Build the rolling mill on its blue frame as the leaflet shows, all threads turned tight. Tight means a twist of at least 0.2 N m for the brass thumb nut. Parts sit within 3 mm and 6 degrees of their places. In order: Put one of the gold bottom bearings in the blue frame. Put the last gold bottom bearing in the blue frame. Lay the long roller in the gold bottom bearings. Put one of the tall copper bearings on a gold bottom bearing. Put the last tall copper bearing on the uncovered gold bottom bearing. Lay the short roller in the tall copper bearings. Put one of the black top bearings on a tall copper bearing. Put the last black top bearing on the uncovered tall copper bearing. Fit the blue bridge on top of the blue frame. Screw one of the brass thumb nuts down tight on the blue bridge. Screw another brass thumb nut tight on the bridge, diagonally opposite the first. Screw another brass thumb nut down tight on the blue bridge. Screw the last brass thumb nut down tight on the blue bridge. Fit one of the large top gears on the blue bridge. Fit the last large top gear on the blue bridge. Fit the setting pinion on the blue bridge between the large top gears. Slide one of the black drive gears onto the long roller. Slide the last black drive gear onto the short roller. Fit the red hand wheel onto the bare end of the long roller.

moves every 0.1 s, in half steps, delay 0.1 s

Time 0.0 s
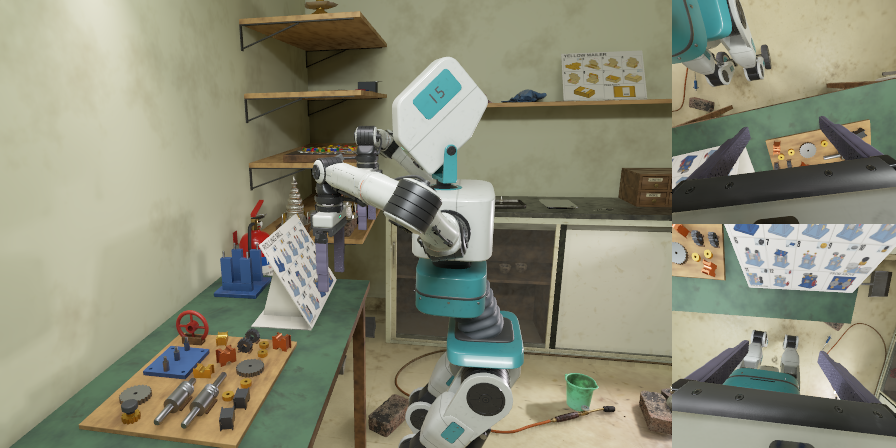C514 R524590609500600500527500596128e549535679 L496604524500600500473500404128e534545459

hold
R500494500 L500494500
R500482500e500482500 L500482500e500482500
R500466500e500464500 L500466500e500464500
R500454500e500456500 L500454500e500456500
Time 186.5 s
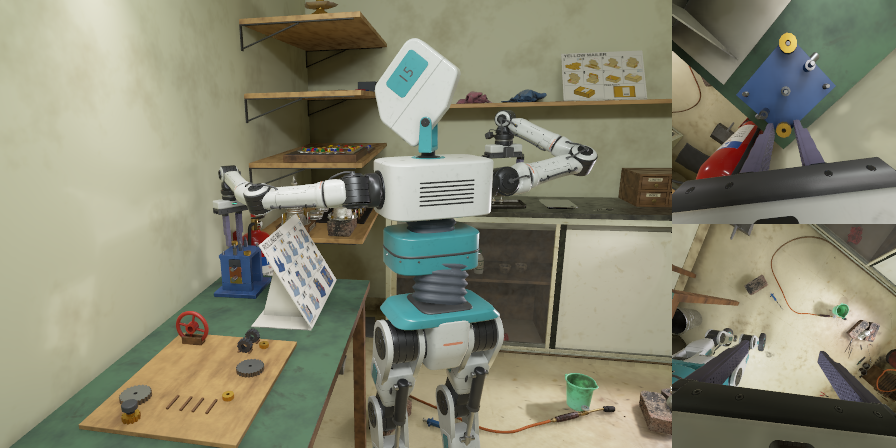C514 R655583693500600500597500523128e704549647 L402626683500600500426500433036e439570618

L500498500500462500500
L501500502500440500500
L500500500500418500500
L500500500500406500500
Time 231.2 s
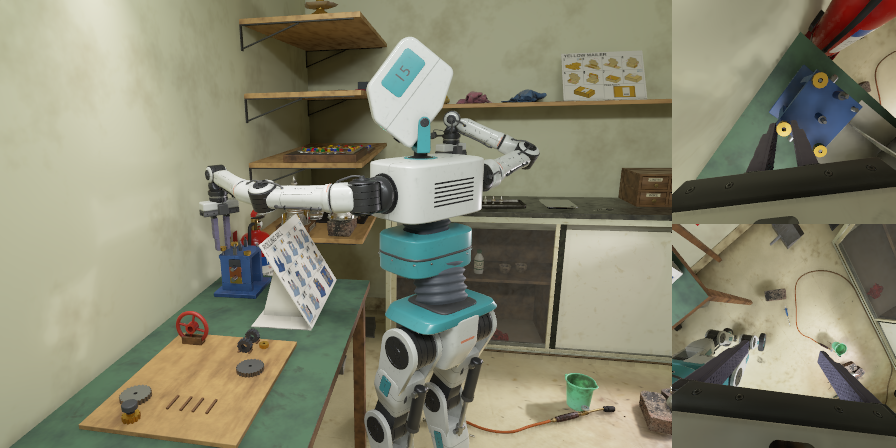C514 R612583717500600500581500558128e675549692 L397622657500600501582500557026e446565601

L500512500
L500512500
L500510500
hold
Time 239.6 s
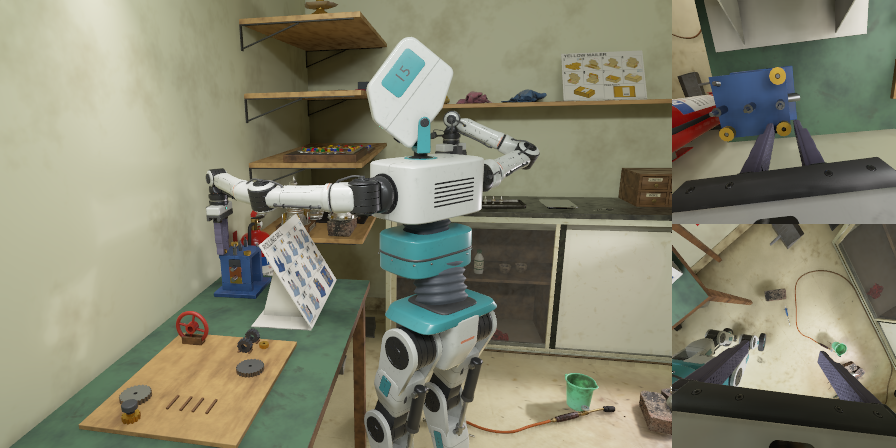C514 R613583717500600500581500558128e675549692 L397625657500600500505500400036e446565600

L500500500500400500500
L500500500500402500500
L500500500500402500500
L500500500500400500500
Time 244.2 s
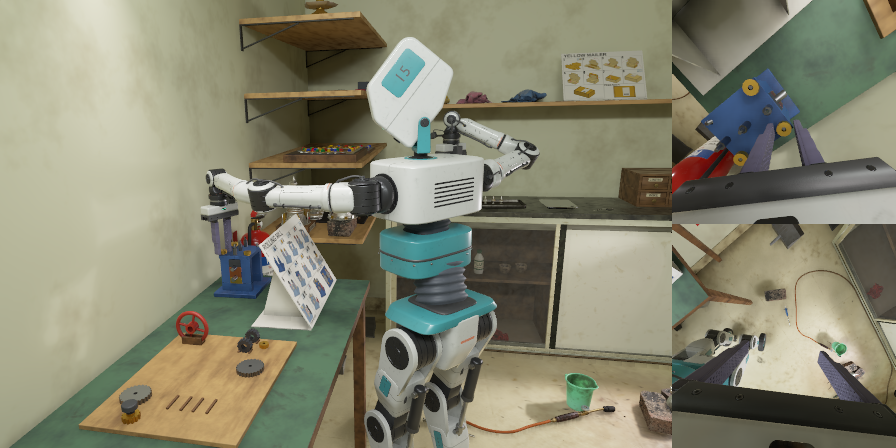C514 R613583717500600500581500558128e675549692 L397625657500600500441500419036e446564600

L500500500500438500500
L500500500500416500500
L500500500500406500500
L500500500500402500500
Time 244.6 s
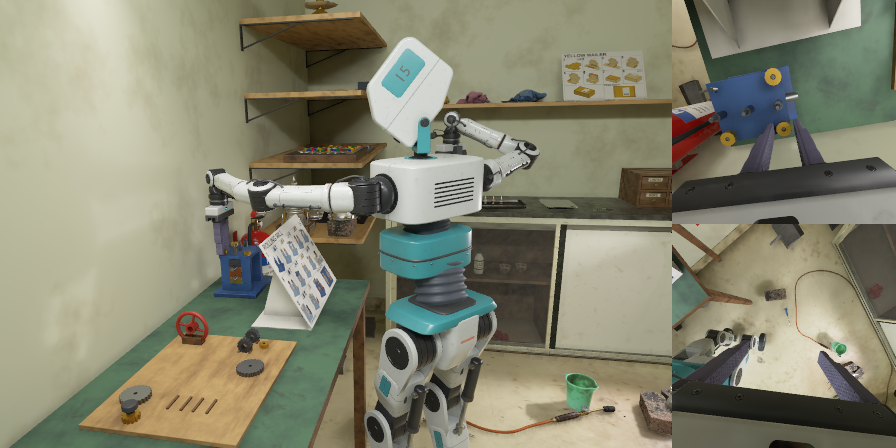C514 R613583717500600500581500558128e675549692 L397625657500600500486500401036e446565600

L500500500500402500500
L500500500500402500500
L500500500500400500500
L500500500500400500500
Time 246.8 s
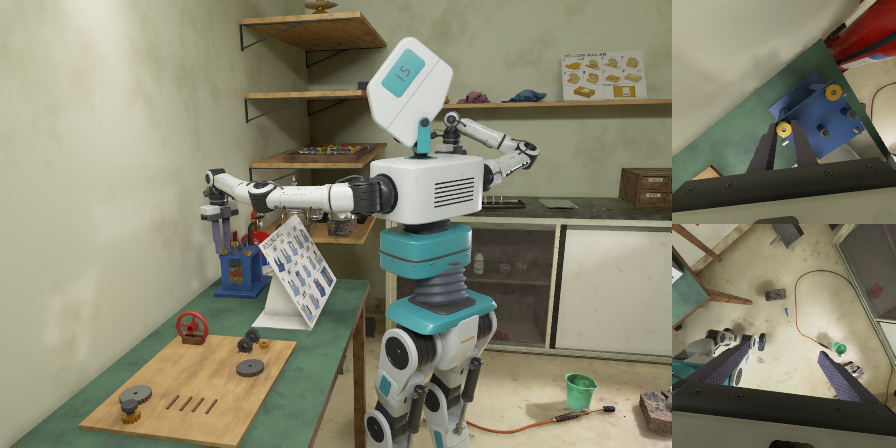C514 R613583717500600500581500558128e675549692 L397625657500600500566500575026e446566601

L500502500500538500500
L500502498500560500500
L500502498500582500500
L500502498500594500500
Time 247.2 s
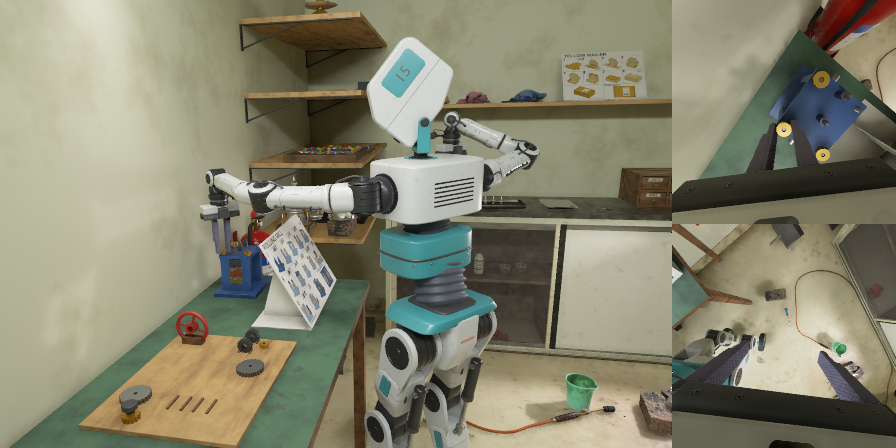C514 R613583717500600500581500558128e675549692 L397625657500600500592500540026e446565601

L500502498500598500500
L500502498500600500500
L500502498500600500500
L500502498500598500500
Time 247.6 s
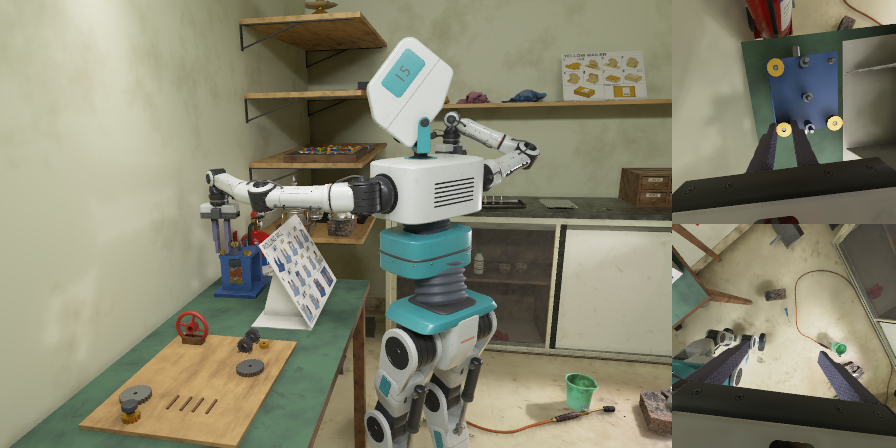C514 R613583717500600500581500558128e675549692 L397625657500600500594500466026e446565600

L500502498500598500500
L500502498500598500500
L498502500500600500500
L498502500500600500500
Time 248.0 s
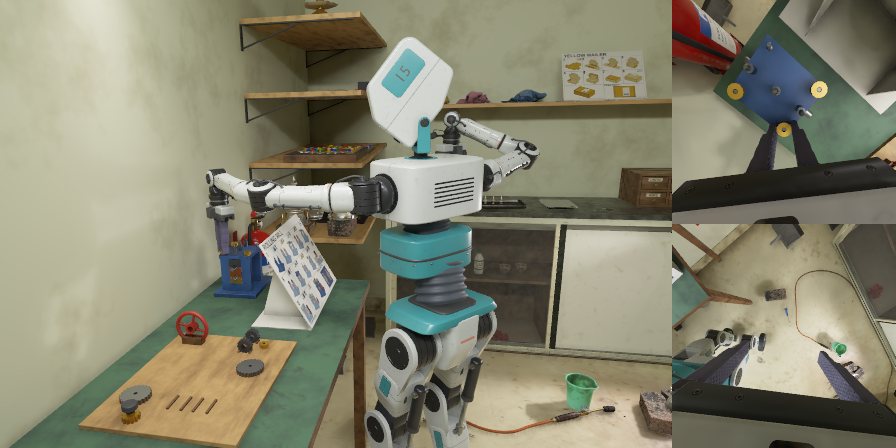C514 R613583717500600500581500558128e675549692 L397625657500600501545501411026e446565600

L498502500500598500500
L498502500500598500500
L498502500500600500500
L498502500500590500500
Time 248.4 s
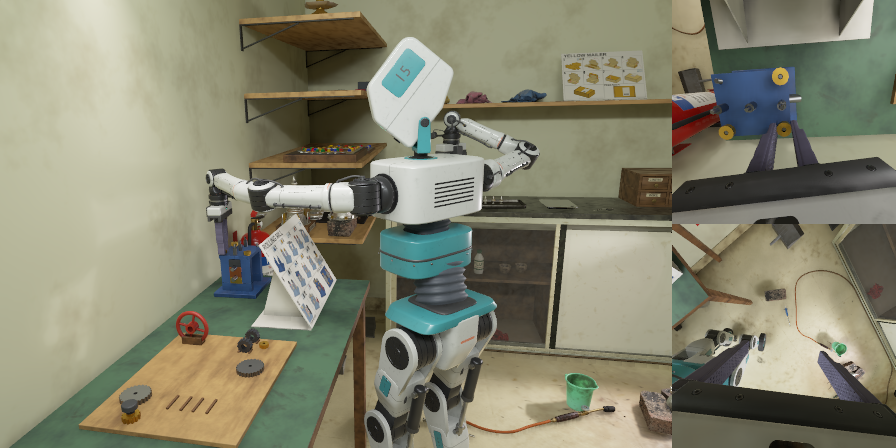C514 R613583717500600500581500558128e675549692 L397625657500600501471500404026e446564600

L498502500500570500500
L498502500500548500510
L498502500500526500500
hold
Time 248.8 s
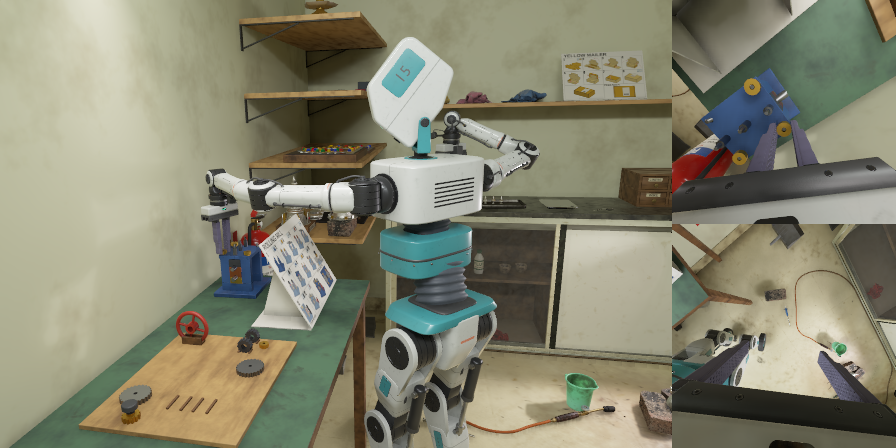C514 R613583717500600500581500558128e675549692 L397625657500600500438500422027e446564600

L500500500500496500500
L502498500500482500500
L500500500500462500500
L500500502500438500500
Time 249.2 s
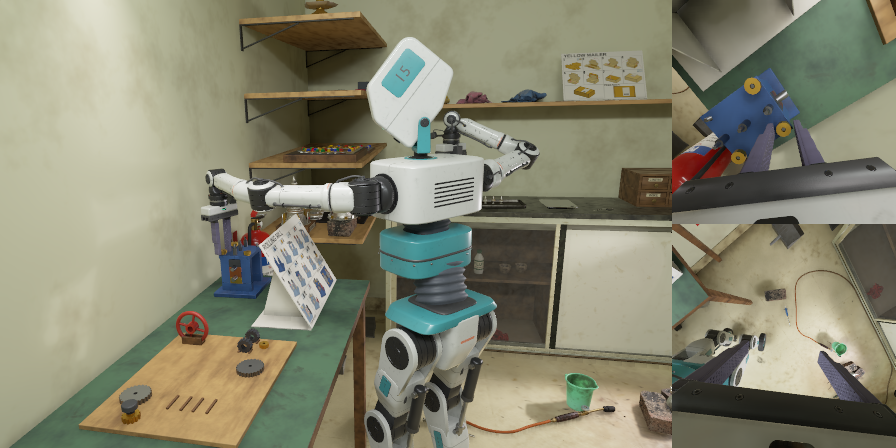C514 R613583717500600500581500558128e675549692 L397625657500600500445500417036e446564600

L500500502500418500500e502508504
L500500500500406500500
L500500498500402500500
L500500500500400500500
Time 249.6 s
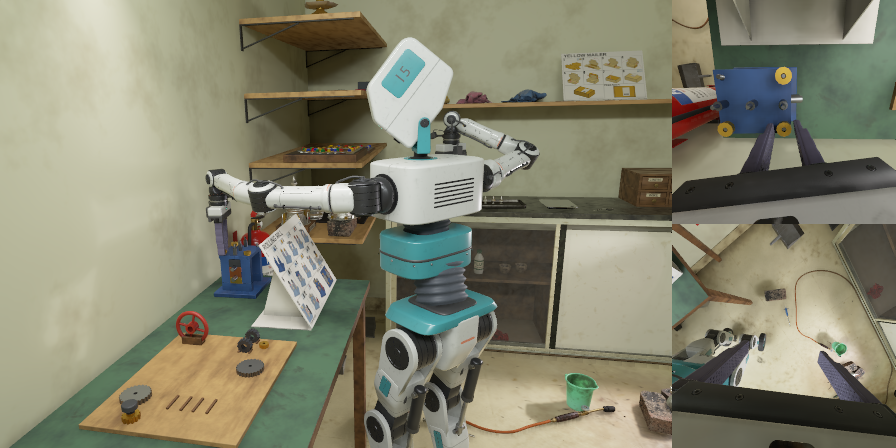C514 R613583717500600500581500558128e675549692 L397626657500600500505500400036e446565600

L500500500500400500500
L500500500500402500500
L500500500500402500500
L500500500500400500500
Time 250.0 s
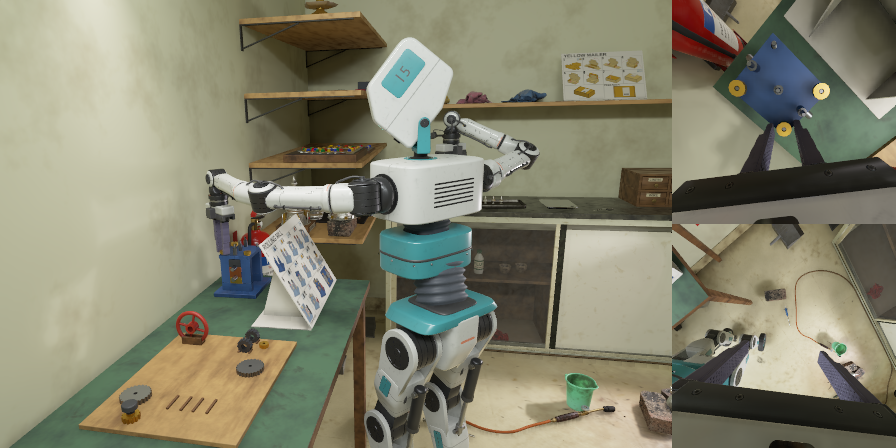C514 R613583717500600500581500558128e675549692 L397625657500600500572500431036e446565600

L500500500500400500500
L500500500500402500500
L500500500500402500500
L500500500500400502500
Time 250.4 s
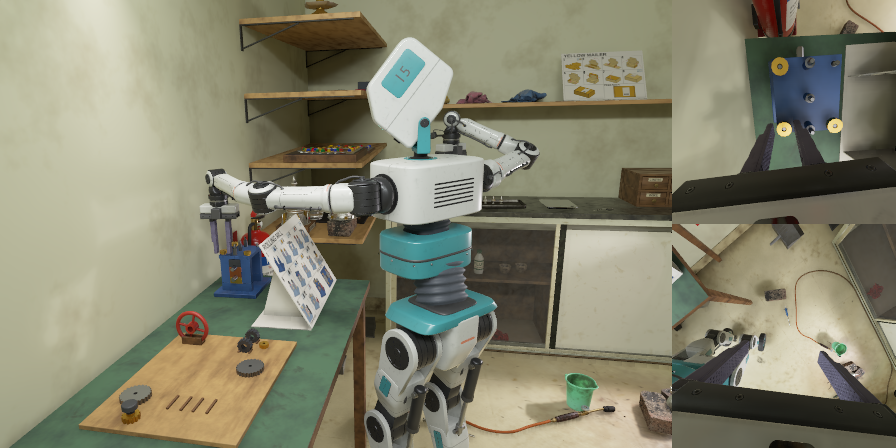C514 R613583717500600500581500558128e675549692 L397625657500600500600500500036e446566600

L500500500500400502500
L500500500500412500500
L500500500500430500500
L500500500500452500464
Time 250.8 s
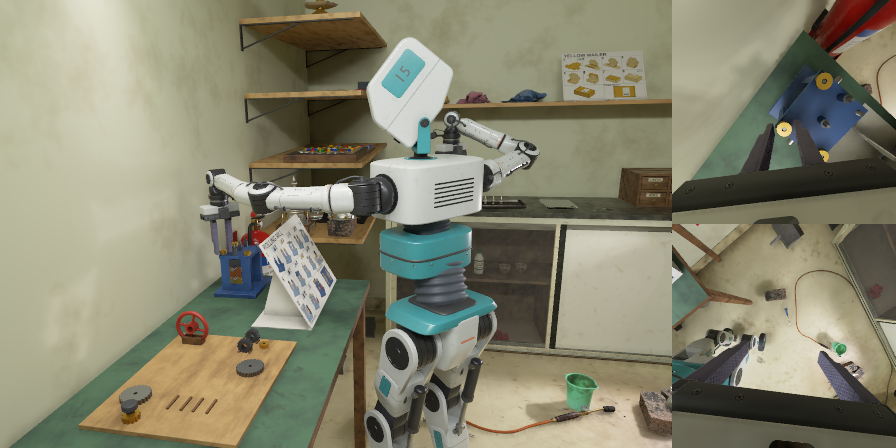C514 R613583717500600500581500558128e675549692 L397625657500600500573500568036e446566600

L500500500500474500500
L500500500500490500500
hold
L500500500500500500500
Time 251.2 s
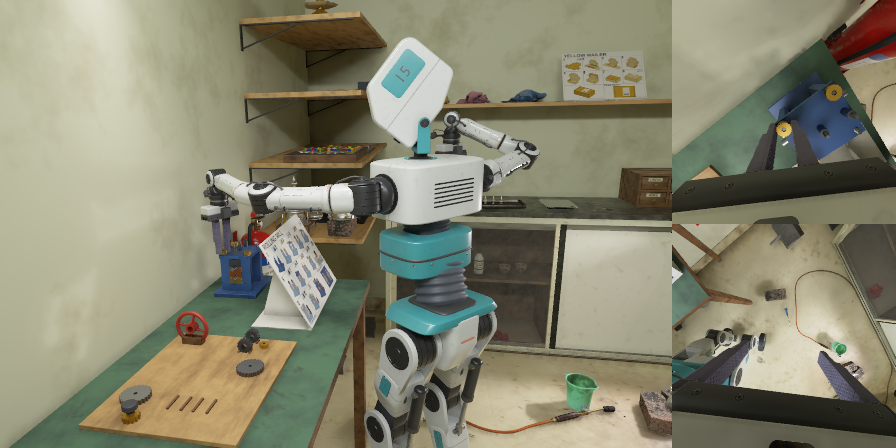C514 R613583717500600500581500558128e675549692 L397625657500600500564500577026e446566601

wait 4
L500500500500502500500
L500500500500506500500
L500500500500518500500
L500500500500538500500
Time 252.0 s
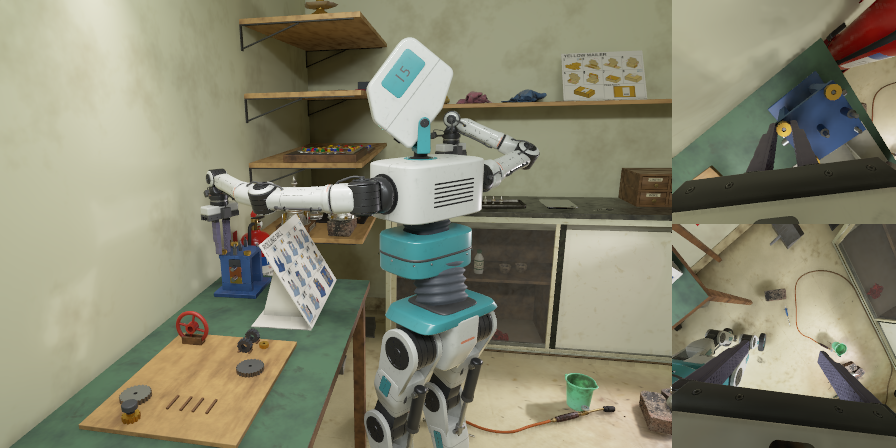C514 R613583717500600500581500558128e675549692 L397625657500600500566500575026e446566600

L500500500500562500500
L500500500500582500500
L500500500500594500500
L500500500500598500500
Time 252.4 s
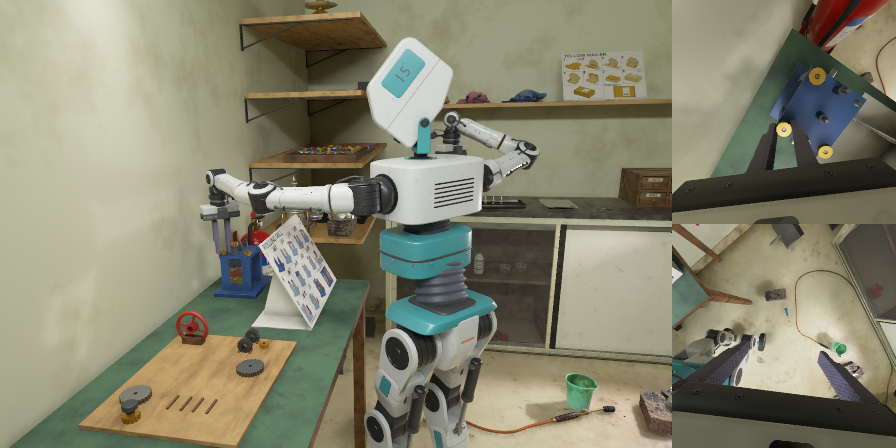C514 R613583717500600500581500558128e675549692 L397625657500600500595500531026e446566600

L500500500500600500500
L500500500500600500500
L500500500500600500500
L500500500500600500500
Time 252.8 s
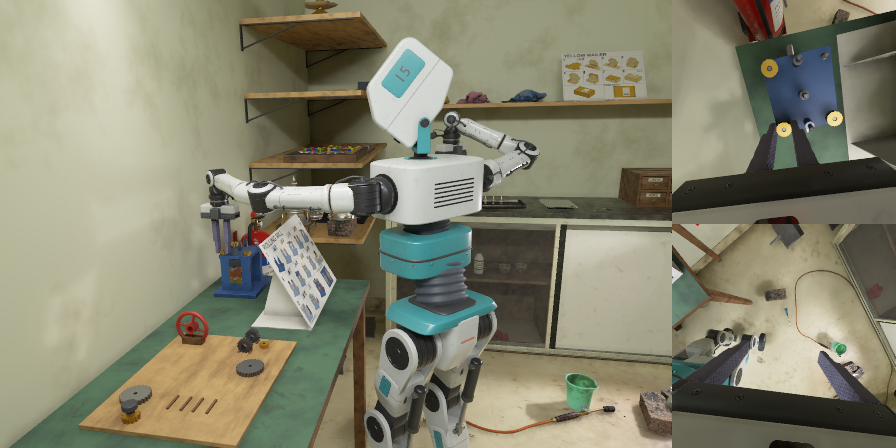C514 R613583717500600500581500558128e675549692 L397625657500600500594501466026e446565600

L500500500500598500500
L500500500500598500500
L500500500498600500500
L500500500498600500500
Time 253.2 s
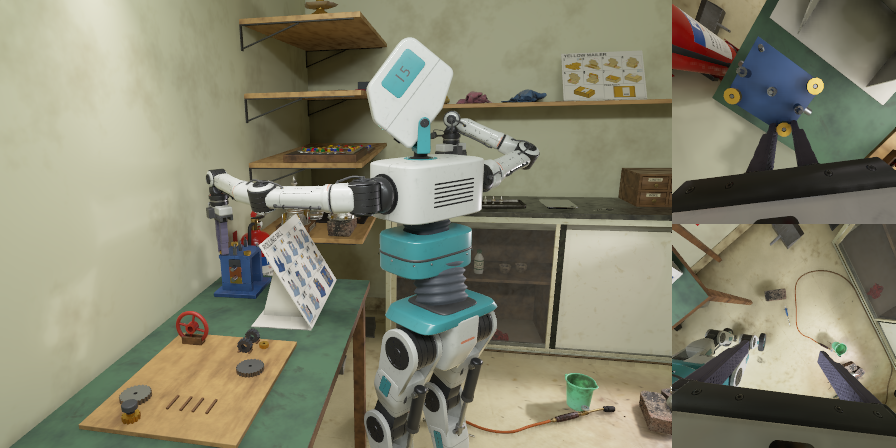C514 R613583717500600500581500558128e675549692 L397625657500600501545501411026e446565600

L500500500500600500500
L500500500500600500500
L500500500500588500500
L500500500500570500500
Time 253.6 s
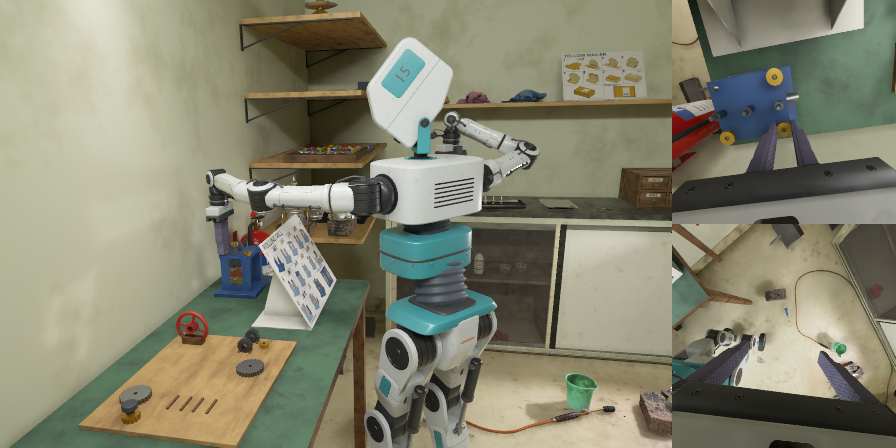C514 R613583717500600500581500558128e675549692 L397626657500600501471500404026e446565599

L500500500500548500510
L500500500500526500500
hold
L500500500500498500500
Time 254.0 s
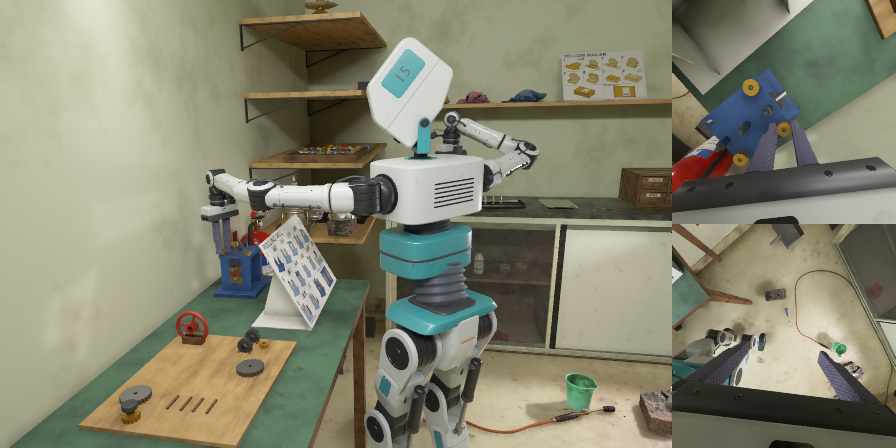C514 R613583717500600500581500558128e675549692 L397626657500600501437500422026e446564599

L500500500500482500500
L500500500500462500500
L500502500500440500500
L500502500500418500500
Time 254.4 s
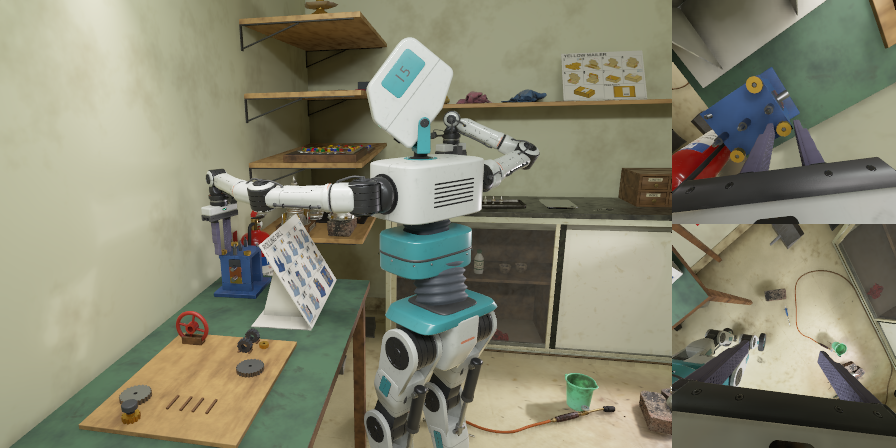C514 R613583717500600500581500558128e675549692 L397625657500600501454500411036e446564599

L500500500500404500500
L500500500500402500500
L500500500500402500500
L500500500500400500500
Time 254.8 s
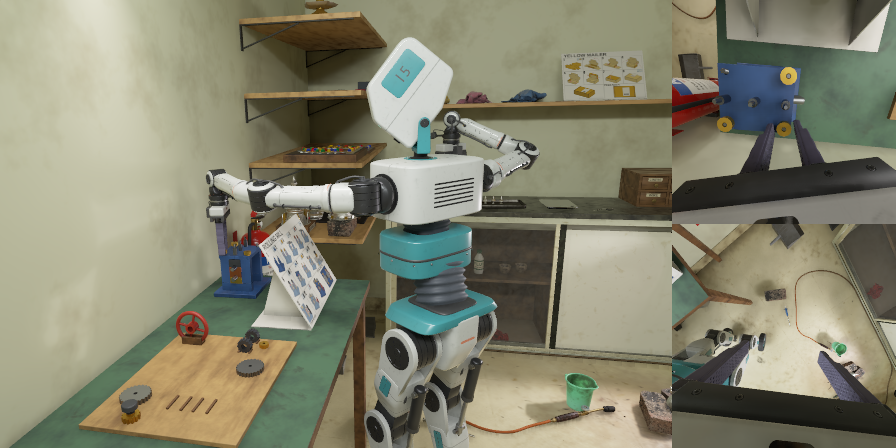C514 R613583717500600500581500558128e675549692 L397626657500600500523500403036e446565600

L500500500500400500500
L500500500500402500500e502508506
L500500500500402500500
L500500500500400500500
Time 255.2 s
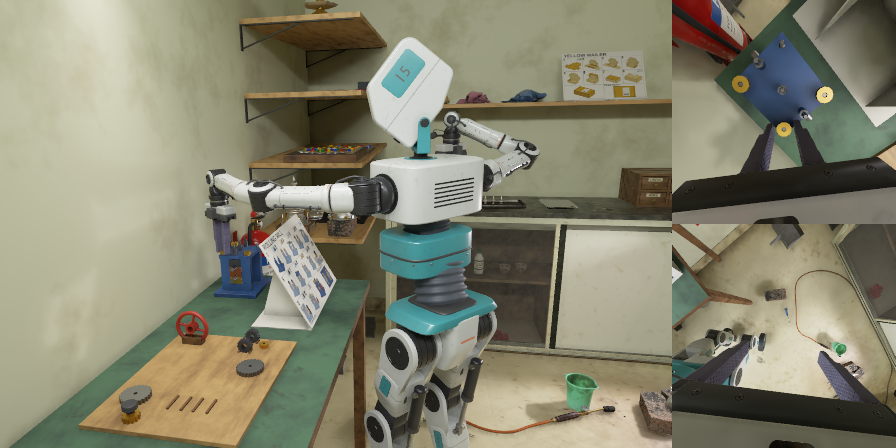C514 R613583717500600500581500558128e675549692 L397625657500600500584500445036e446566601

L500500500500400500500
L500500500500402500500
L500500500500402502500
L500500500500400502500
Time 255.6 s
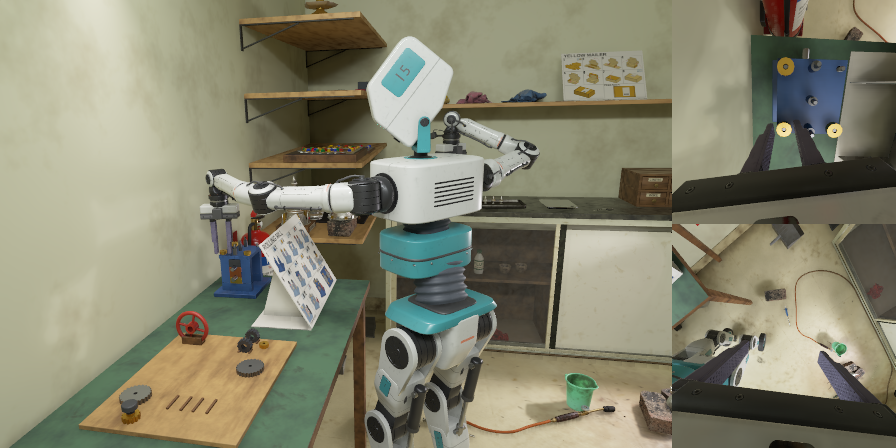C514 R613583717500600500581500558128e675549692 L397626657500600500598500518036e446566601

L500500500502410500500
L498500500502430500500
L498500500500452500464
L500500500500474500500
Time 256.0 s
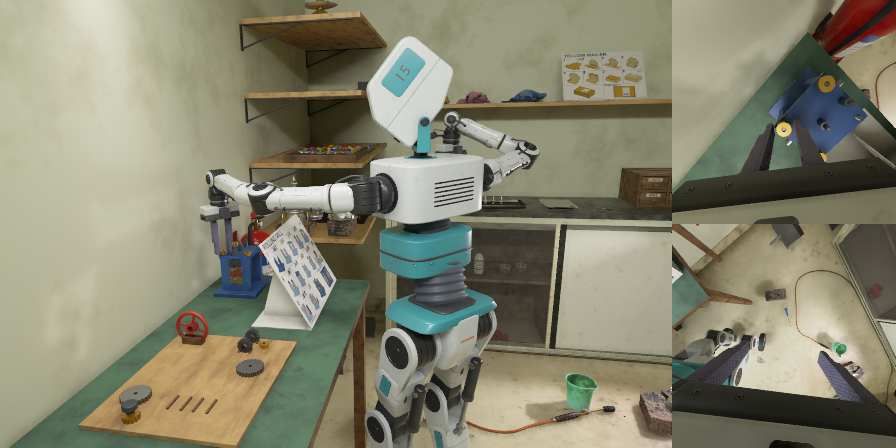C514 R613583717500600500581500558128e675549692 L397626657500600501570500571036e446567601

L500500500500490500500
hold
hold
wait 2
L500500500500502500500
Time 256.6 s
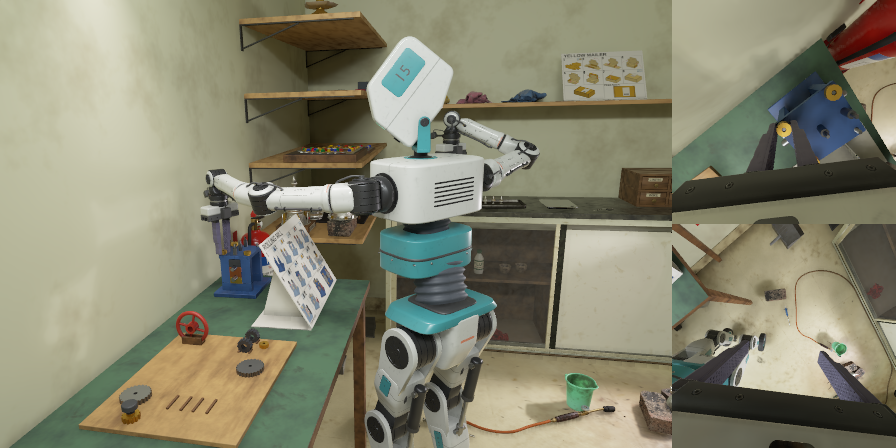C514 R613583717500600500581500558128e675549692 L397626657500600501565500576025e446567600

L500500500500506500500
L500500500500518500500
L500500498500538500500
L500500498500560500500
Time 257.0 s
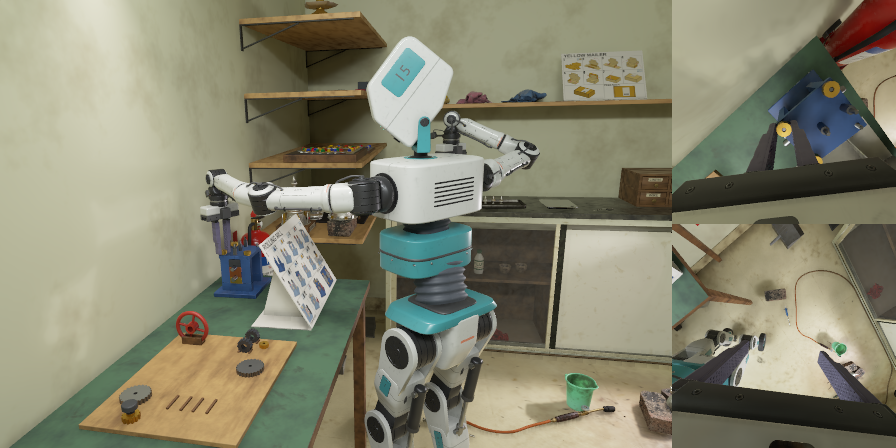C514 R613583717500600500581500558128e675549692 L397626657500600501576500565025e446567600

L500500498500580500500
L500500500500590500500
L500500498498594500500
L500500498500594500500
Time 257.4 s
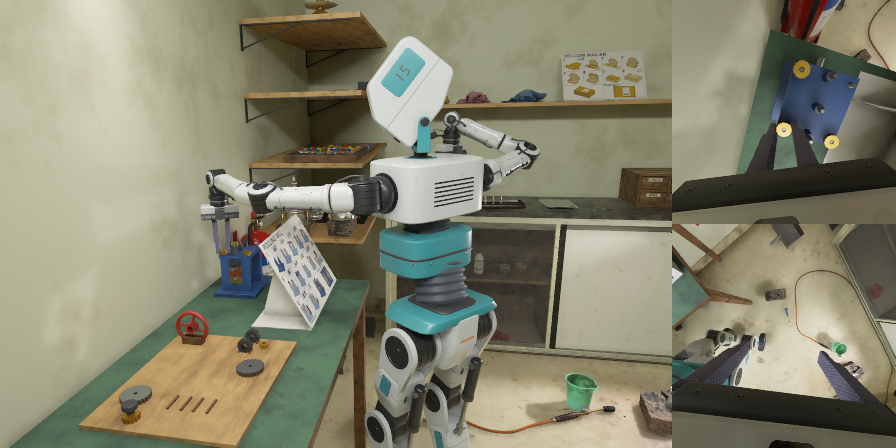C514 R613583717500600500581500558128e675549692 L397626657500600501600500505025e446566600

L500500498500594500500
L500500498500594500500
L500500498498594500500
L500500498498594500500
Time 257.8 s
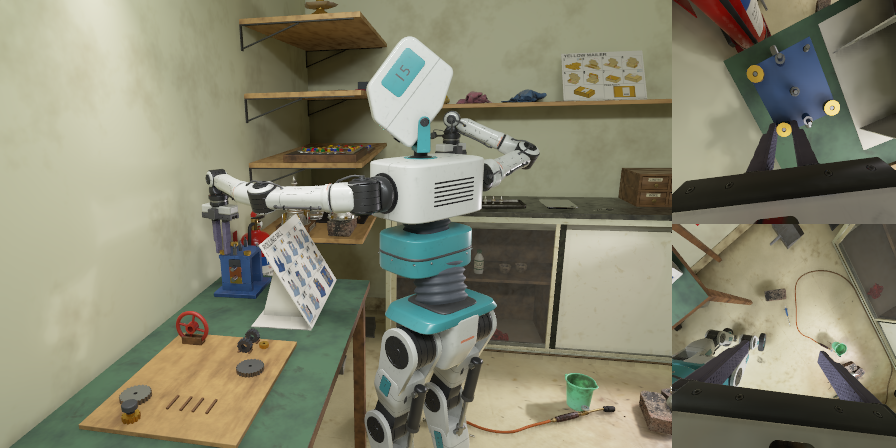C514 R613583717500600500581500558128e675549692 L397626657500600500579500438025e446565600

L498500498500594500500
L498500498500586500500
L498500500500570500500
L498500500500548500510
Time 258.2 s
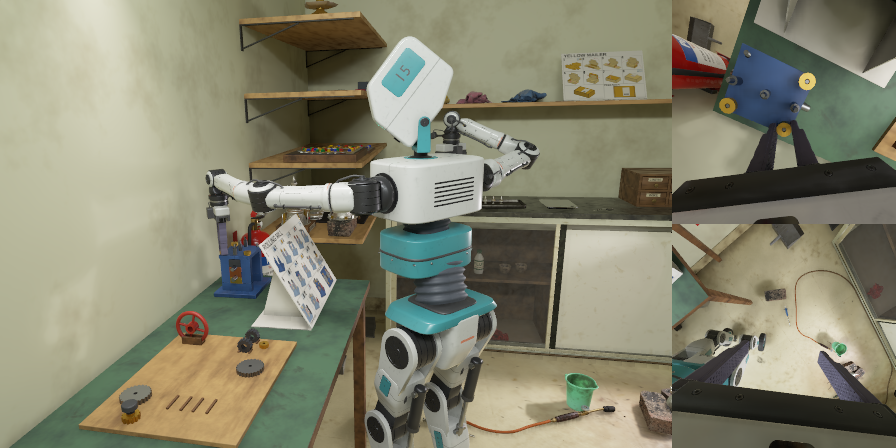C514 R613583717500600500581500558128e675549692 L397626657500600501532500405025e446565600

L498500500500526502500
hold
L498500500500496500500
L500500500500480500500
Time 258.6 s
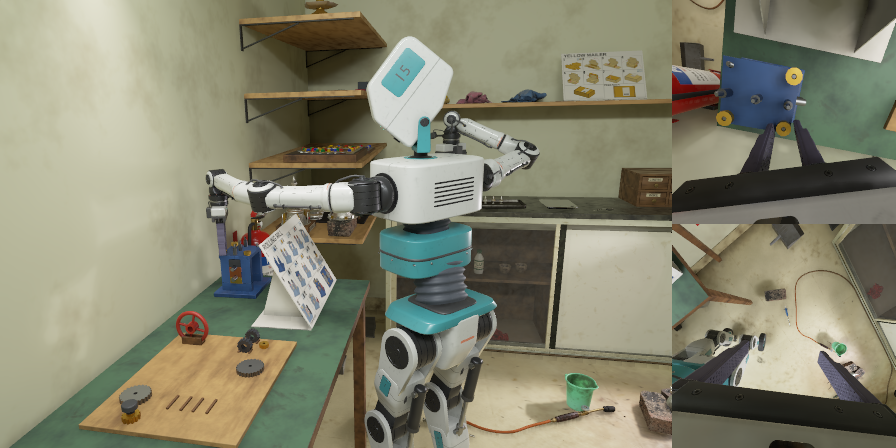C514 R612583717500600500581500558128e675549692 L397626657500600500517500401035e446565600

L502500502500462500500
L500500500500444500500
L500500500500432500500
L500500500500430500500
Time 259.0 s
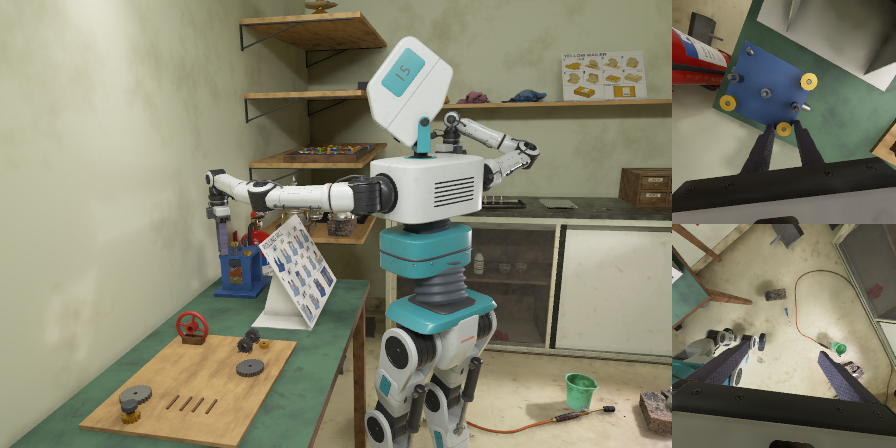C514 R613583717500600500581500558128e675549692 L397626657500600500553500416035e446565600

L502500500500436500500
L500500500500454500464
L500500500500476500500
L500500502500490500500
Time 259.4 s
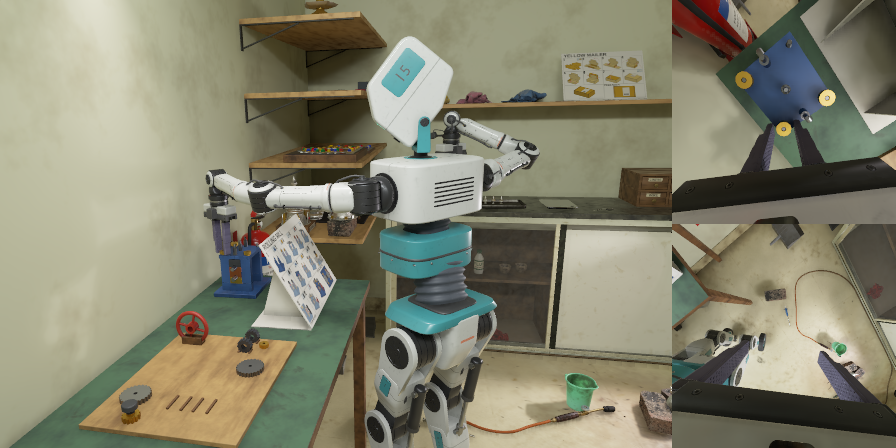C514 R613583717500600500581500558128e675549692 L397626657500600500579500438035e446565600

hold
hold
hold
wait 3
L500500500500506500500
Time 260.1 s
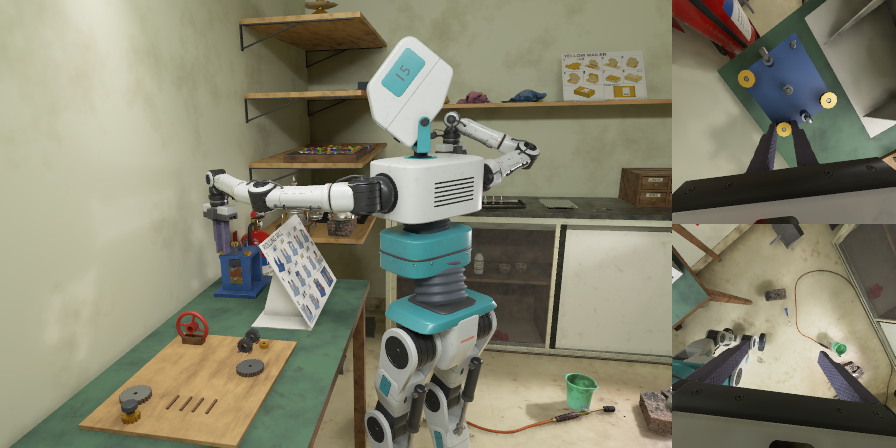C514 R613583717500600500581500558128e675549692 L397626657500600500580500440025e446565600

L500500500500520500500
L500500500500538500500
L500500500500554500500
L500500500500566500500
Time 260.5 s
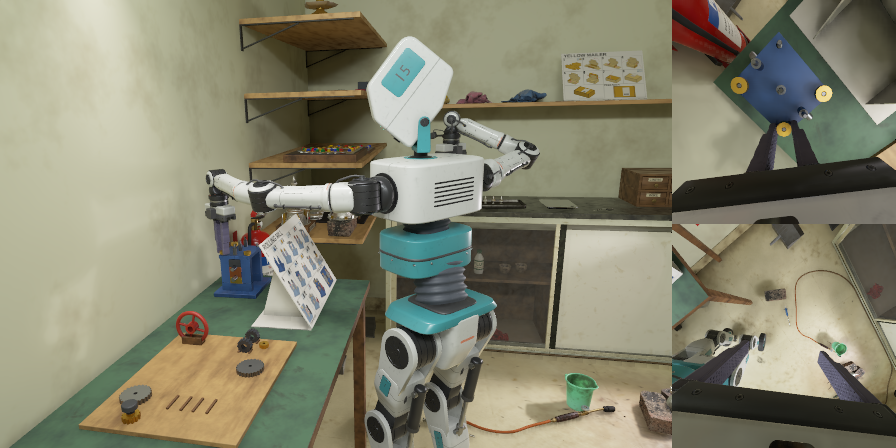C514 R613583717500600500581500558128e675549692 L397626657500600500566500425025e446565600

L500500500500572500500
L500500500500572500500
L500500500500568500500
L500500500500562500500
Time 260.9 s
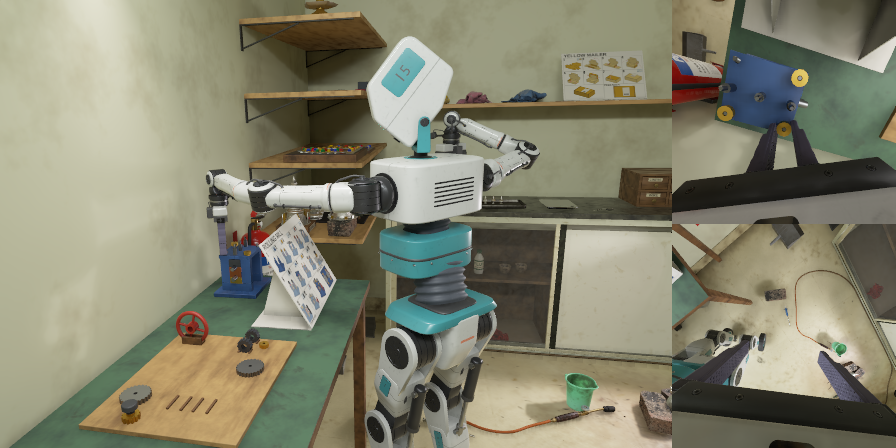C514 R613583717500600500581500558128e675549692 L397626657500600500512500401025e446565600

L500500500500546500500
L500500500500524500500
L500500500500510500500
hold
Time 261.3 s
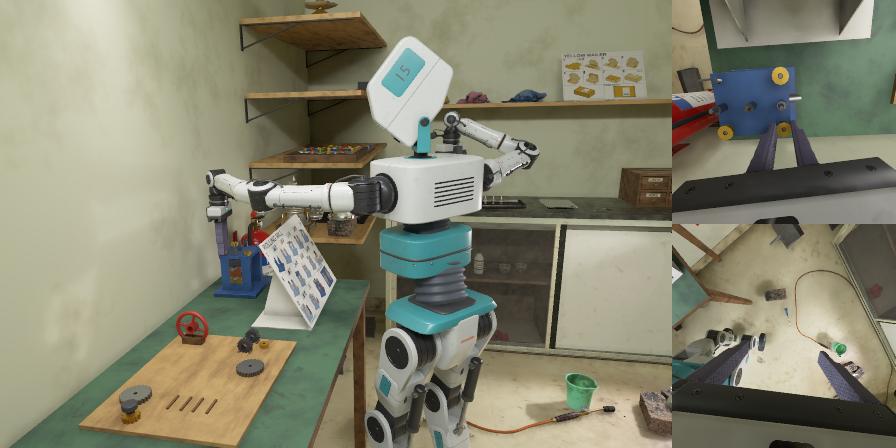C514 R613583717500600500581500558128e675549692 L397626657500600500489500401025e446565600

hold
L500500500500502500500
L500500500500510500500
L500500500500518500500
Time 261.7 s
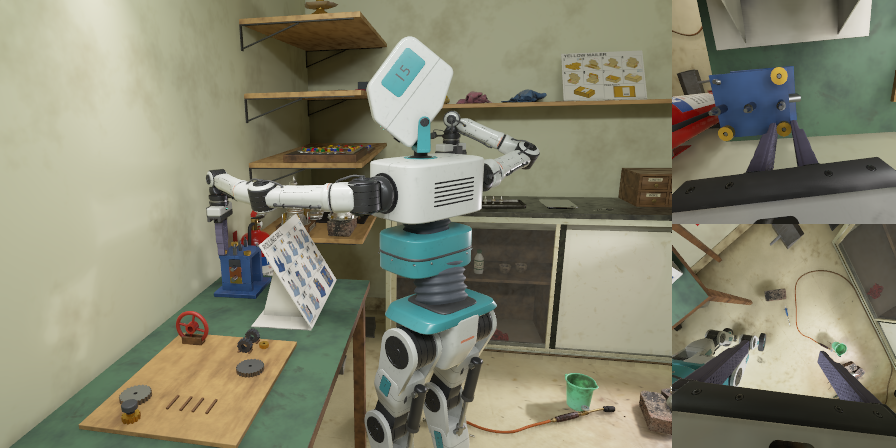C514 R613583717500600500581500558128e675549692 L397626657500600500486500401025e446565600

L500500500500522500500
L500500500500522500500
hold
L500500500500504500500
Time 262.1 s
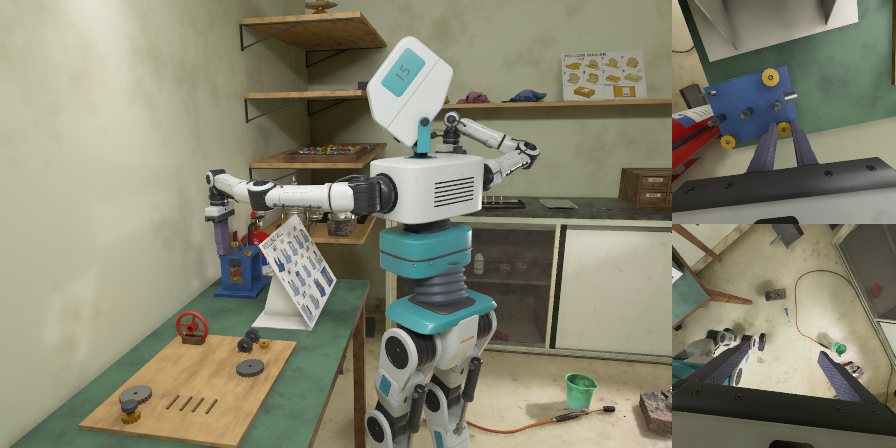C514 R613583717500600500581500558128e675549692 L397626657500600500472500404025e446564600

hold
hold
L500500500500506500500
L500500500500514500500
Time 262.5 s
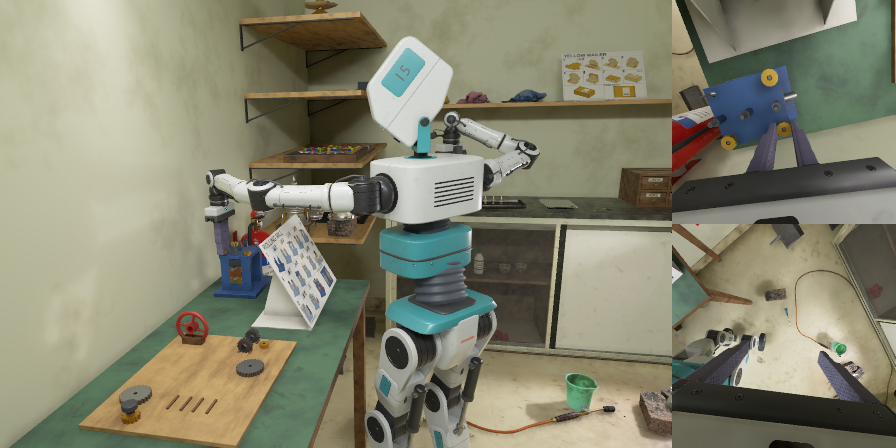C514 R613583717500600500581500558128e675549692 L397626657500600500470500405025e446564600

L500500500500520500500
L500500500500524500500
L500500500500518500500
L500500500500508500500
